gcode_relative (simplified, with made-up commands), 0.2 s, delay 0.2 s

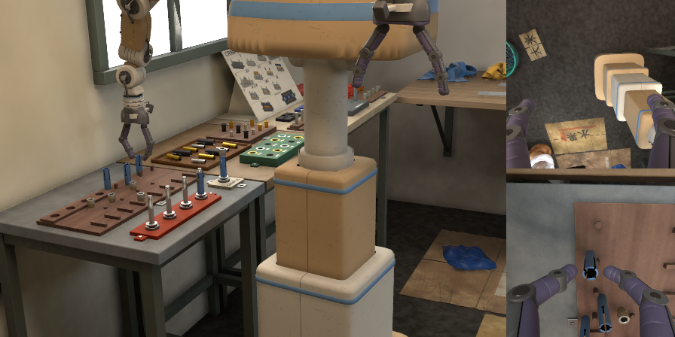R -96 -666 62, 0 0 -100, -7 100 0, 29, tips 0 -23 146, 0 23 147. L 294 284 415, 0 0 -100, 0 -100 0, 126, tips 0 75 146, 0 -74 147. Base. Camera 1383 713 641, -79 -53 -30, -54 84 -3

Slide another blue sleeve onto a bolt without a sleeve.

T1 G91 G1 X-0.2 Y0.1 Z-5.8 A0.0 B0.0 C0.0 S30.1
